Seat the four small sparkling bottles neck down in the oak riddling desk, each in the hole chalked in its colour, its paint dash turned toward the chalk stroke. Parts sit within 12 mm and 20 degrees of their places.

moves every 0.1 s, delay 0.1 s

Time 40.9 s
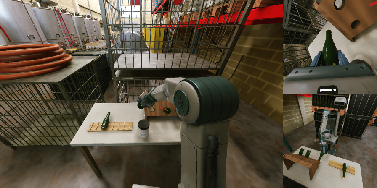C533 R505617401462575554567562460051e537530293

R542478507491506516500
R541481508491506515500
R535485509493505513500
R527490510495503510500
R517498510496502506500
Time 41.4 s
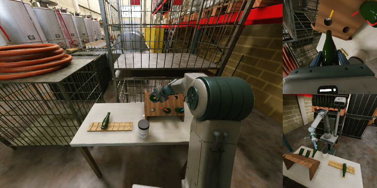C533 R524608404448571548546570445051e544532298

R509502510498502504500
R502503506
hold
hold
hold
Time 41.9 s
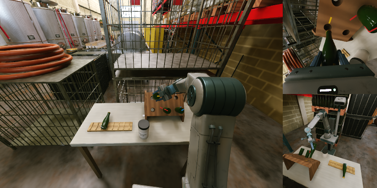C533 R527608408446570547542571443051e545534301

hold
R499503505
R500506511
R500510516
R500510516500499500500
R499511516
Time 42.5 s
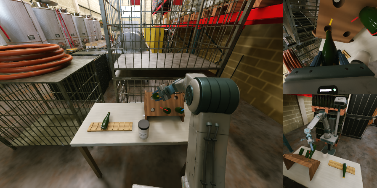C533 R527611412446570547542570443051e545537307

R499512516500500500500
R500514518
R500516520
R500519522
R499518522
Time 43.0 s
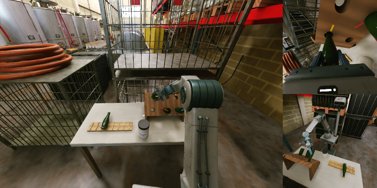C533 R527619422446570546542570443051e546543317

R499515518
R499511514
R500508511
R500506508
R500503504
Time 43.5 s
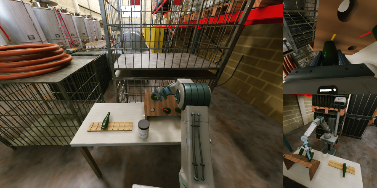C533 R526625430446570546542570442051e546549324

R501502503
hold
hold
R500502503500500499523
R500502502
R500501501
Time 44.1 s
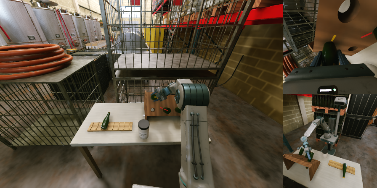C533 R526626430446571546543570442074e546550324

R501498497
R503492493501500500500
R502490490501500499500
R495490485503499496500
R485494481504497493500
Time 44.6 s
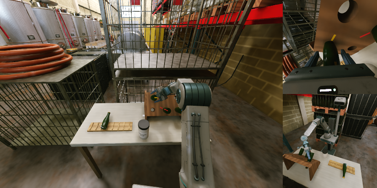C533 R527623427448571547544570444074e546546320

R471501478506496490500
R460507477507495487500
R452511476508495485500
R449512476509495485500
R449514477509495485500
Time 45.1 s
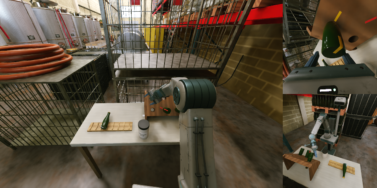C533 R510625416458575552561565455074e536538309

R449514478509494485500
R449515478508494485500
R450514479509495485500
R451514479508495485500
R451515480508495486500
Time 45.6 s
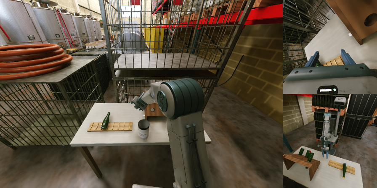C533 R484633405472575560580553472074e518537302

R452514481508495486500
R452515482508495486500
R450514481509495486500
R447515480509495486500
R446515480509494485500e429542453
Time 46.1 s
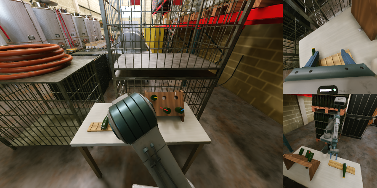C533 R458641395485571569593533486074e485548286

R445515480509494485500
R447516480510494485500
R447516480510495485500
R451516482509495486500
R457515487507496488500
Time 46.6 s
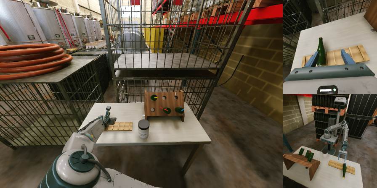C533 R431649386496561579600509499074e456577262

R470514494505497492500
R483513500503498495500
R493509503
hold
hold
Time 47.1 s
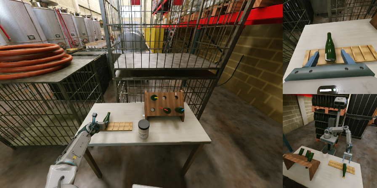C533 R422654385498558582600500502074e451591258

hold
hold
R500504504
R500509509
R499516516
R499520520500499499500
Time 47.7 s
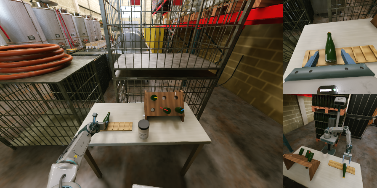C533 R422657388498558582600500502074e450593262

R500523522
R500523522
R499520519
R499516515
R500511511
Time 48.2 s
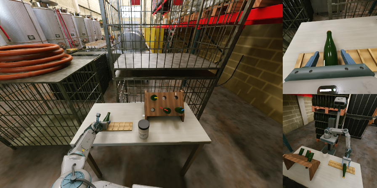C533 R422667398498558582600499503074e449602272

R501508508
hold
R500501501
R500500500
R500500500500500500462
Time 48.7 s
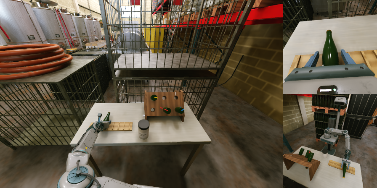C533 R422670400498557582600499503074e449604274

hold
R500500500
hold
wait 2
R502492500
R504483501500500501500
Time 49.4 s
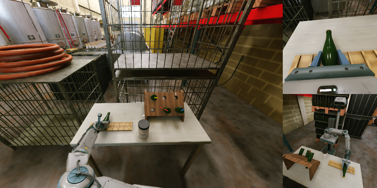C533 R422669400498558582600499503051e449603274

R511471501499501503500
R519464501497502504500
R531463501495503506500
R541465502493503508500
R548471502492504510500
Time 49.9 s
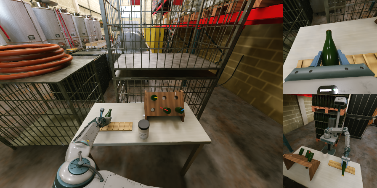C533 R431655401496561579600506500051e457580278

R552474503491504510500
R553478503491504511500
R553478503491504511500
R552478503491504511500
R551478501490504511500
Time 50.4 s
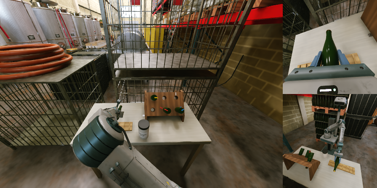C533 R457643402489571569597524491051e484551292

R551478500490504511500
R552477499491504511500
R551478497491505511500
R552479495490505512500
R552481491490504512500
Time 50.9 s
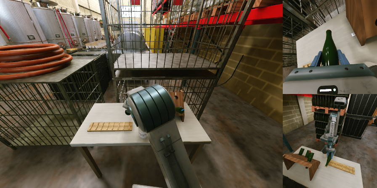C533 R484632401478579557589541478051e515536297

R553482489490504512500e544486493
R553484487490504512500e535489491
R553486487490504511500
R555487490492504510500
R556487494493504509500
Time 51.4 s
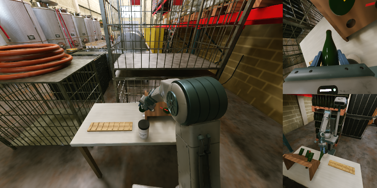C533 R508625395466582546578552466051e533531294

R555488500494503508500
R555488505494503507500
R555488509495502505500
R555488511496502504500
R554487513498501503500
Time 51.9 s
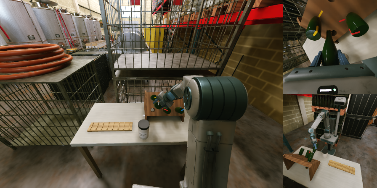C533 R536618397458582540570557457051e542532298

R554487514498501503500
R554486514499501502500
R554486514499501501500
R553485514499501501500e518515522
R551485513e519517523
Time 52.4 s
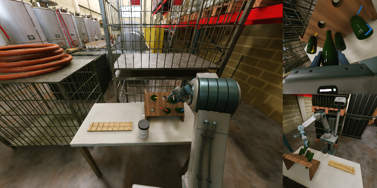C533 R563612404456581538567558454051e552538309

R545488513
R537492513
R524498512
R512502510
R504502506
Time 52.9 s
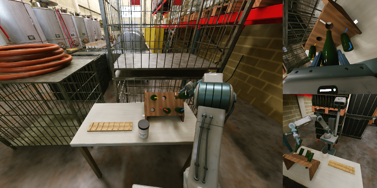C533 R581608410455581537567558453051e559546317

hold
hold
hold
hold
R500505504500500501500
R501510509
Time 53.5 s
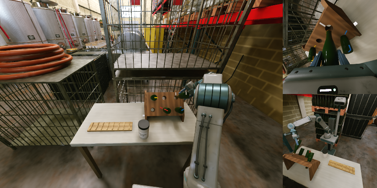C533 R582609412455581538566558453051e560547318

R501514514
R501514516501500500500
R500515518
R499517520
R499518523
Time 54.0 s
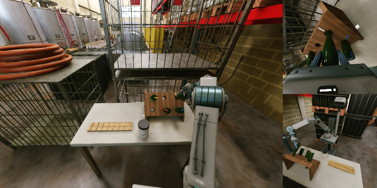C533 R582617420455581538566559454051e562554325

R499519524
R500517522
R499515518
R499510513
R499507509
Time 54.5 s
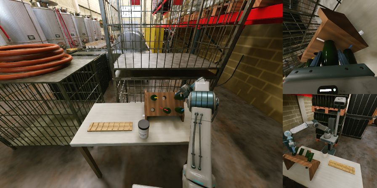C533 R582625430455581538566559454051e565564333

hold
hold
R500501503501501500523
R500501502
R499500501
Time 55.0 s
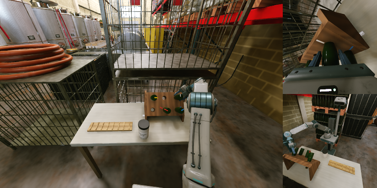C533 R582626431455581538566559453074e565565334

R500497498500500500500
R503492495
R508488493
R512479487
R514472482
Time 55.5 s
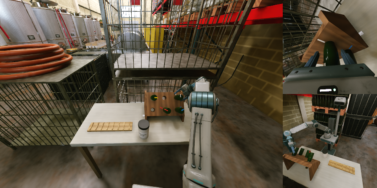C533 R584621428455581538566559453074e566562332

R512466473
R508465467
R504467467e491472476
R502473471
R500481479
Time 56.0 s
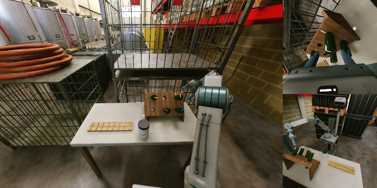C533 R588605414455581539566559454074e563550321

R500487484
hold
R500498497
hold
R500500500
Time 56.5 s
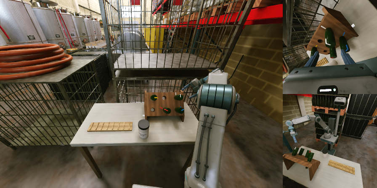C533 R588602410455581538566559453074e562546317

hold
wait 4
R501500500
hold
hold
hold
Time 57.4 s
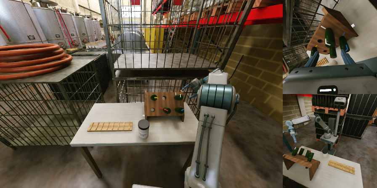C533 R588602410455581538566559453074e563547317

hold
hold
hold
hold
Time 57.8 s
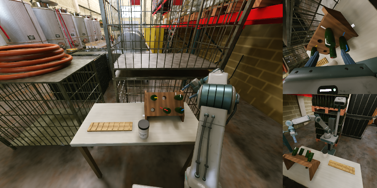C533 R588602410455581538566559453074e563547317

hold
hold
R499500500
done
